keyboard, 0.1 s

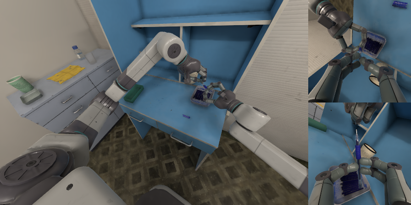R 227 414 437, -39 10 91, 70 -61 37, 1, tips 0 -11 129, 12 8 130, -12 8 130. L 173 334 421, 60 79 17, -77 50 39, 0, tips 0 8 145, 12 -7 147, -12 -5 146. Camera 536, -11 74 67, 99 15 0

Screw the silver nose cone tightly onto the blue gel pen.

R> x1
